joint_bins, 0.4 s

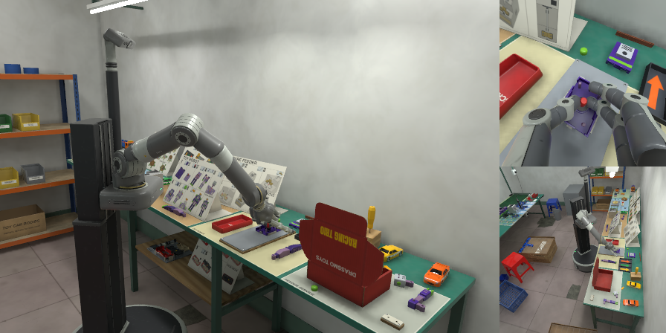R joints 35 58 37 100 22 31 -33, 674 114 860, 24 65 -72, 95 -31 4, 7, tips 0 -15 176, 30 19 178, 0 15 179, -30 123 158. Torso joints 776. Base. Camera 647 -1572 1558, -4 97 -24, 100 5 3

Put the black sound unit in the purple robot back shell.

128 128 128 128 128 128 128 15 128 119 131 128 128 128 128 141 133 128 127 129 128 128 128 128
